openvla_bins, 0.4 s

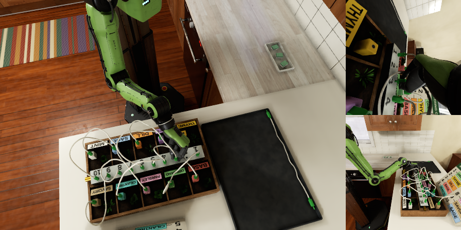R 14 170 902, -19 90 39, 94 28 -19, 2, tips 14 35 124, 16 58 126, 7 45 63, -10 43 56. Base. Camera 1934, -2 -43 -90

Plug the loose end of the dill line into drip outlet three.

127 129 129 128 128 128 1 129 133 126 129 123 126 128 127 129 128 127 129 128 128 128
